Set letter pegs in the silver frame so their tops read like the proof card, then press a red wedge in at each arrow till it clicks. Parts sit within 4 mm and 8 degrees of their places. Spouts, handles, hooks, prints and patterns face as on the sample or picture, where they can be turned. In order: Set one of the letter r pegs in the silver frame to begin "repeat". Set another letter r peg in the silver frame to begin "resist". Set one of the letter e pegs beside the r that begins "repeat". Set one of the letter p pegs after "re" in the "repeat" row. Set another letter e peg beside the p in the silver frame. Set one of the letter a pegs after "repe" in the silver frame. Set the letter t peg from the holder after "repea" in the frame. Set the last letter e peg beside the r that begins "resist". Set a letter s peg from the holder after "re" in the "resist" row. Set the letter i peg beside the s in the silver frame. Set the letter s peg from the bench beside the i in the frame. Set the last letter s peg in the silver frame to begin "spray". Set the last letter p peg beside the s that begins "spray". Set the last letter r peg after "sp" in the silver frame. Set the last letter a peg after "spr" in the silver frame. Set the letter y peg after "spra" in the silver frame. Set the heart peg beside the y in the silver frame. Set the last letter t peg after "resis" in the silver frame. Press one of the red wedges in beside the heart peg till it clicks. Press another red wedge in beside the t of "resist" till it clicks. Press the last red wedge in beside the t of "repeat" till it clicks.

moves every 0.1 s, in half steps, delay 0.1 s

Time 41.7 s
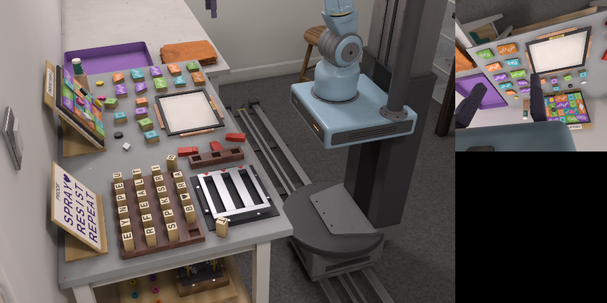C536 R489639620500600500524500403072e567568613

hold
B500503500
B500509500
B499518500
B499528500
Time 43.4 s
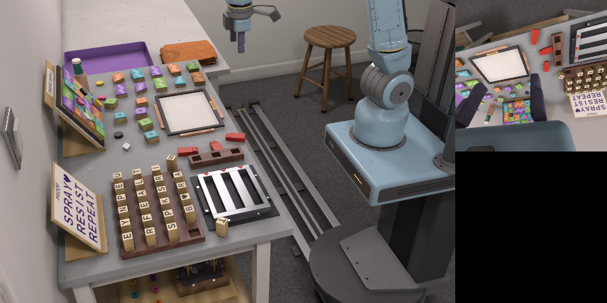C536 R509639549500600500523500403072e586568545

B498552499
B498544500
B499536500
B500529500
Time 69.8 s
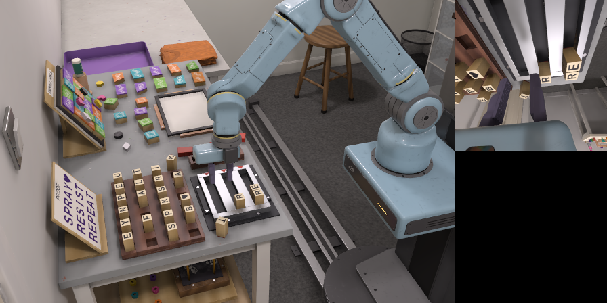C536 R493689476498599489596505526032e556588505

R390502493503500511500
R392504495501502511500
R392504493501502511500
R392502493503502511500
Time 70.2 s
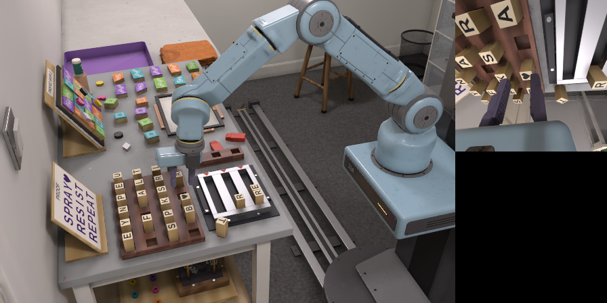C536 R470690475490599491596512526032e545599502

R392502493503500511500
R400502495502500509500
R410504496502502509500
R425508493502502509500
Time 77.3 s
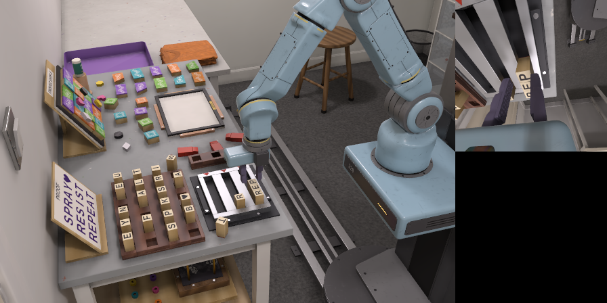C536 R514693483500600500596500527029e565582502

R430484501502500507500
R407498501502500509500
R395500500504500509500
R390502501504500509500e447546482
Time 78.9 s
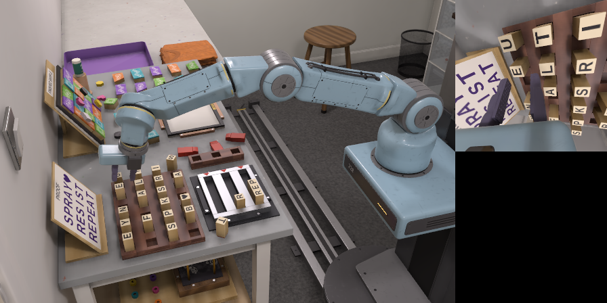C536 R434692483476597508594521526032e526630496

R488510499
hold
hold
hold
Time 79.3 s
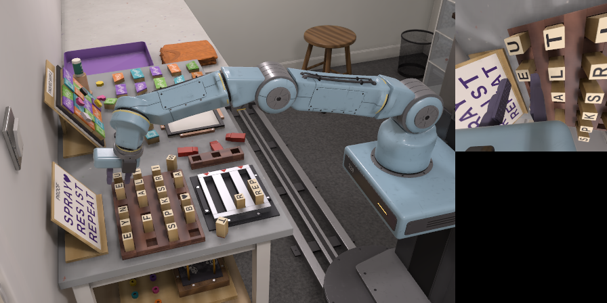C536 R432693483476597508594521526032e524638496

R500512500500500502500
R500524502
R501530502
R500526502
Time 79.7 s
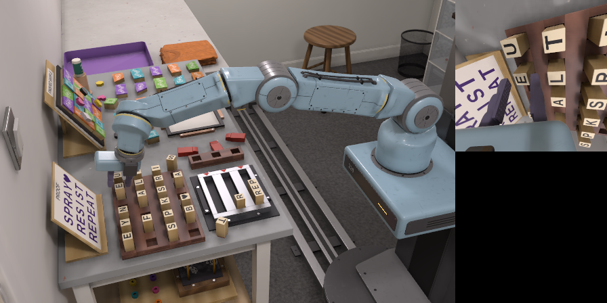C536 R432697483475597508594522526032e524637496

R500516500
R500506500
hold
R500498500500500502469
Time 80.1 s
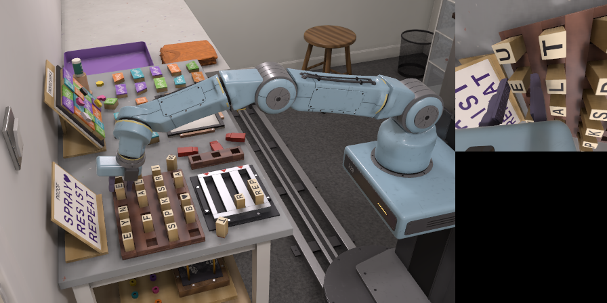C536 R432700483475597508594522526032e524638496

hold
hold
hold
hold
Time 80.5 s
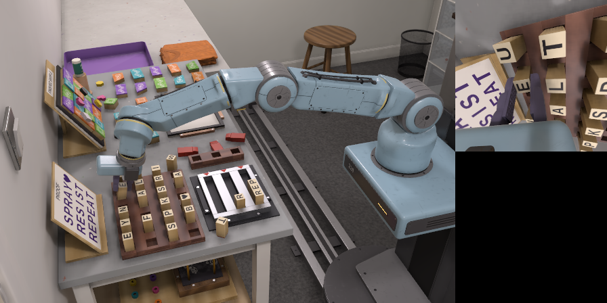C536 R432699483474596508594523526021e524637496

hold
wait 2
R502488500
R506472501
R506446501
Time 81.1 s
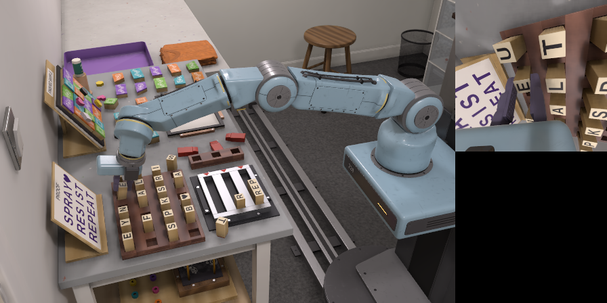C536 R432699483474596508594523526020e524637496

R508430500500500498500
R522434502
R543454503501502496500
R561476503501500494500
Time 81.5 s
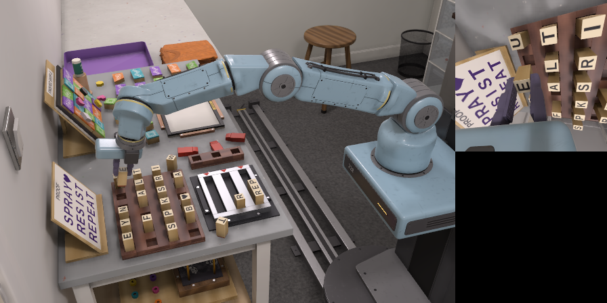C536 R435686484475597508594522526020e527628497

R573494504501500494500
R585502507502500492500
R599502509502500492500
R608504507502500490500
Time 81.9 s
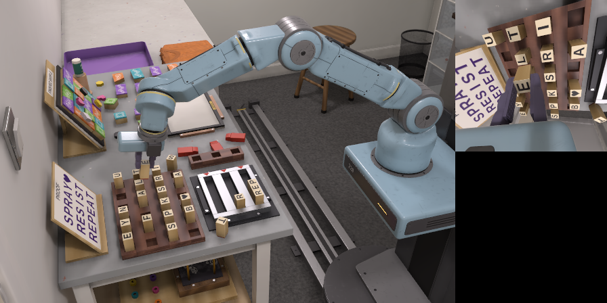C536 R451683485479597509595518526020e537610497

R616504507502500490500e565428496
R613504508502500490500
R615504509502500490500
R611504510503500488500
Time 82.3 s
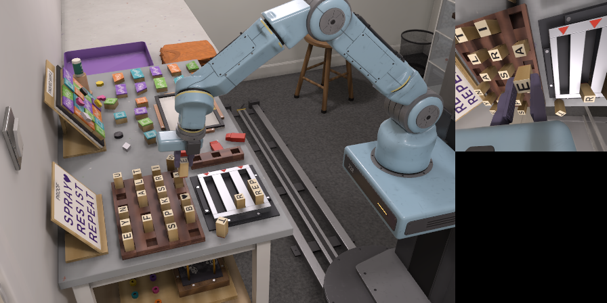C536 R475684486485598511596512526020e551593498

R612504508503500488500
R610504507502500490500
R603506508502500490500
R583510507502500492500
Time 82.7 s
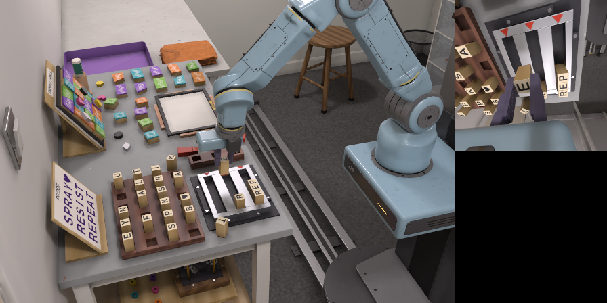C536 R500685488492599512596504526020e564583499

R555516504501500494500
R529514501
R508510500
R502502500
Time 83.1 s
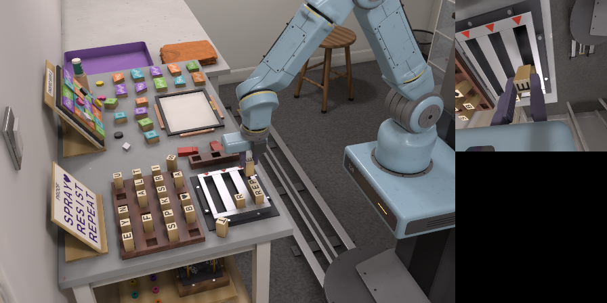C536 R513687489496599513597500526020e570579500

hold
hold
R500508500
R500518500500500498500
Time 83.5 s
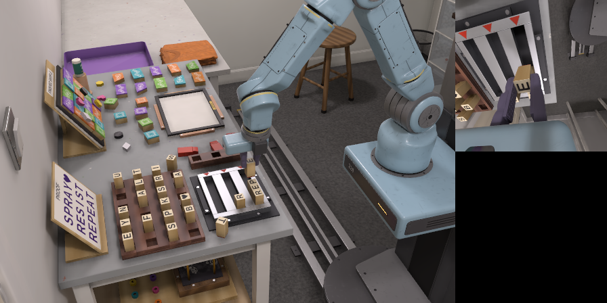C536 R513688489496599513596500526020e570579500

R500532500
R498540500
R498538500
R500532498
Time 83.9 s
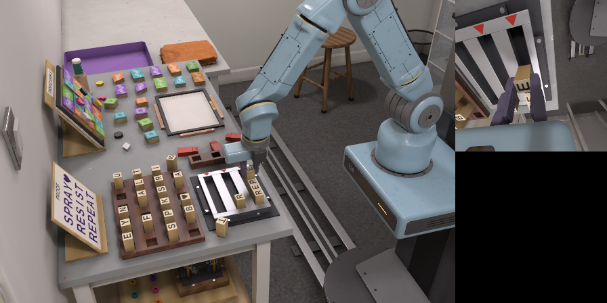C536 R513695489497599514596499526020e566582498

R503522497
R501512494500500500510
R501506494500498500508
hold
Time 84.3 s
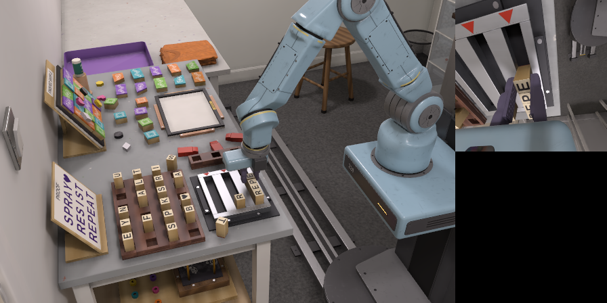C536 R513699488497599514596499526024e563584496

hold
hold
hold
hold
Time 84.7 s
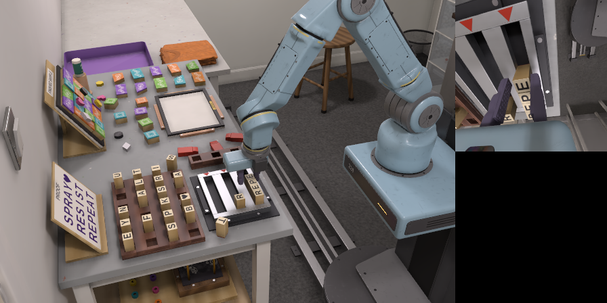C536 R513699488497599514596499527029e563585496

hold
hold
R502488500
R504474501
R496458499
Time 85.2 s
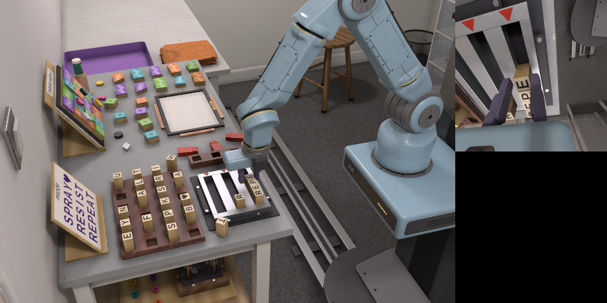C536 R513698488497599514596499527029e563584496

R482452497498502500500
R458464494496502499500
R435482488496500501500e474518497
R414498482496500501500e452534492
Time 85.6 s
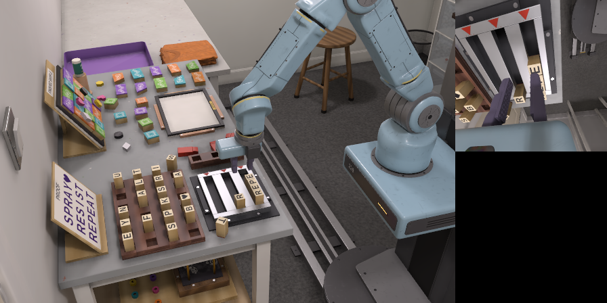C536 R507689487497599512596500526029e566582499

R402500481494500500500e441544495
R395502482494500500500
R395504482493500502500
R394504479493500502500
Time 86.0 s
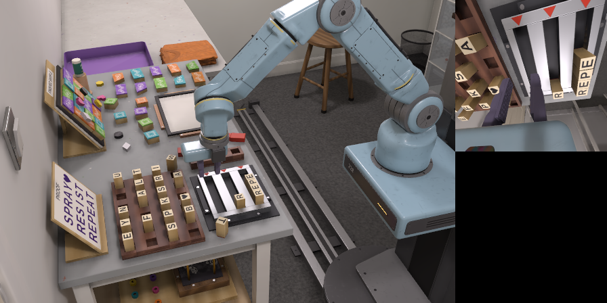C536 R486689483497600508596501526029e554591498

R396502480492500500500
R396502480494500500500
R401504483493500502500
R412506482493500502500
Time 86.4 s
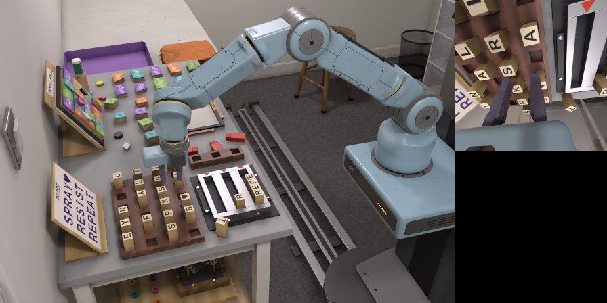C536 R463690479496600503597503526029e540606497

R420506484
R441510489496502501500
R465514493
R482510497
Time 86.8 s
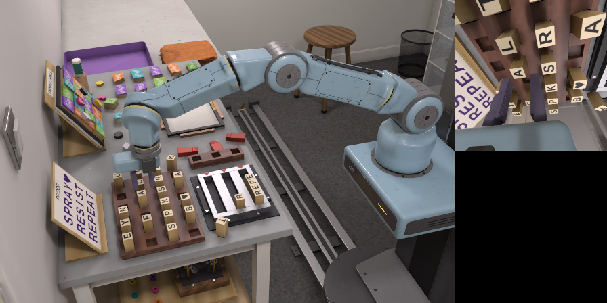C536 R448692476496600499597504525029e529625496

hold
hold
hold
hold
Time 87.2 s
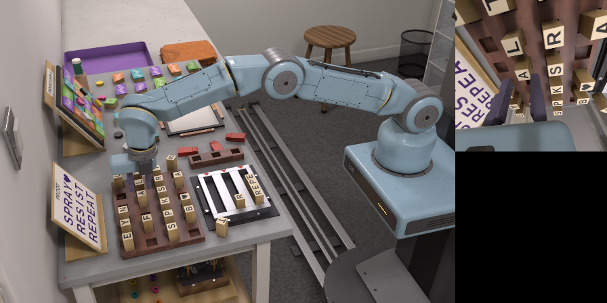C536 R447693475495600499597505525029e527629496

R499506498500498500500
R499514498
R499524498
R500528498
R500526500
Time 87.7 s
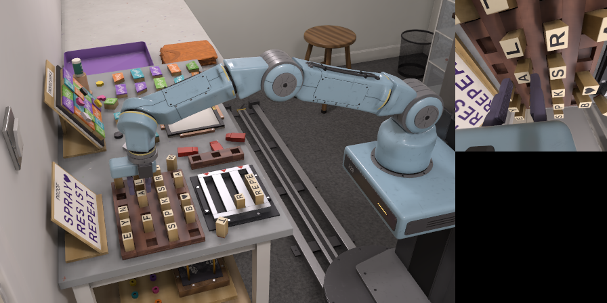C536 R446695475496600499596505526029e526631496

R500518500
R498508500
R498502500
hold
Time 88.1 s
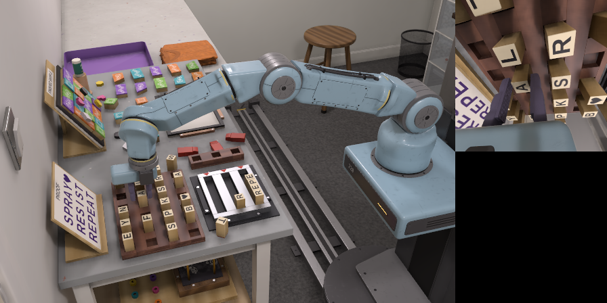C536 R446700475496600499596505526029e526632495

R500500500500500502472
R500500500
hold
hold
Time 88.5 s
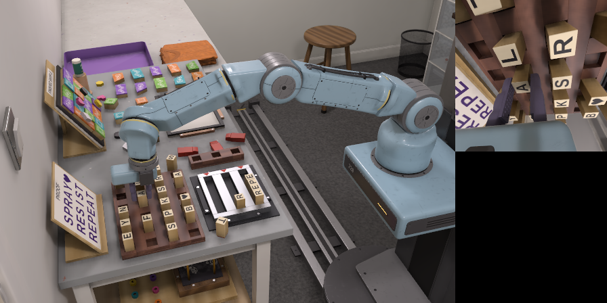C536 R446700475495600499596505526021e526632496

hold
hold
hold
hold
R502486500
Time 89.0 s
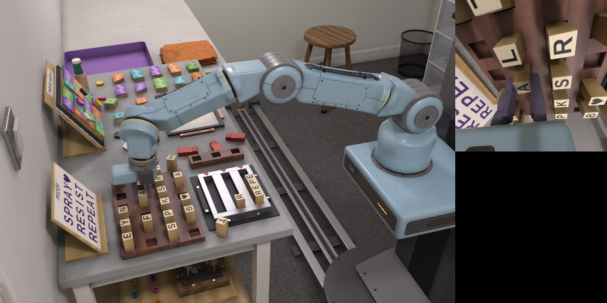C536 R446700475495600499596505526020e526632496

R502470500
R504446501
R506432501
R523436508500500498500
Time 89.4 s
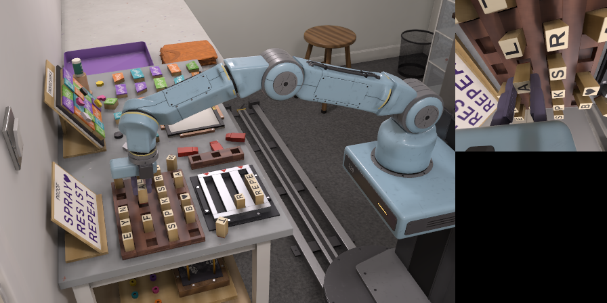C536 R446694475495600499596505526020e527629496

R544458513
R563478520
R575494521500500498500
R583502523
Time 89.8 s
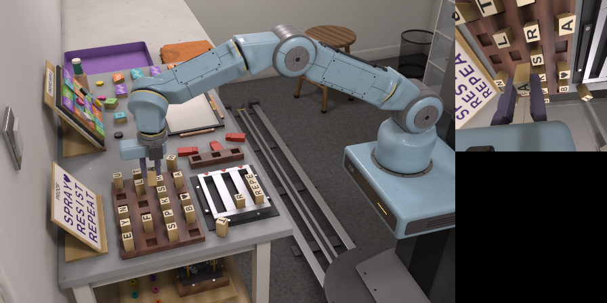C536 R455683478495600499596505526020e534613498

R594504526500498498500
R604502531501498496500e564424514
R605504533
R606504531501500496500
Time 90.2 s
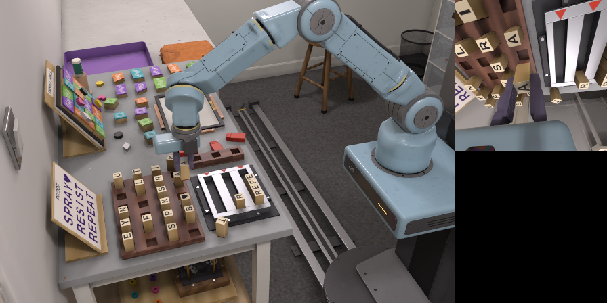C536 R475684484497600499596503527020e547596502

R609504534
R605506533501500496500
R598508529
R581510523501500496500
